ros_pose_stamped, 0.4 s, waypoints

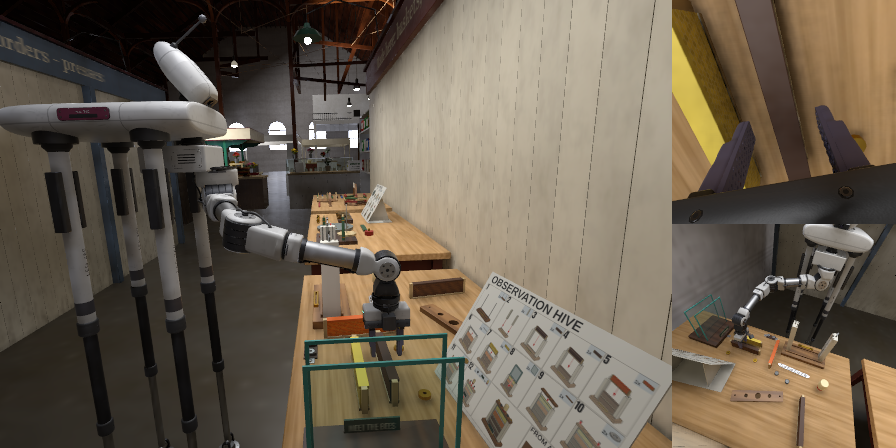R 733 -385 78, 0 0 -100, 100 0 0, 55. Base. Camera 586 -1176 560, 4 98 -19, 100 -4 -3
pose: {position: {x: 0.7332, y: -0.3853, z: 0.0775}, orientation: {x: 0.706, y: 0.708, z: -0.001, w: 0.001}}
gripper: {position: 0.0550}
base: {forward: 0.0000, left: 0.0000, turn_left: 0.000}

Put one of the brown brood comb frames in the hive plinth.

pose: {position: {x: 0.7336, y: -0.3859, z: 0.0569}, orientation: {x: 0.706, y: 0.708, z: -0.001, w: 0.002}}
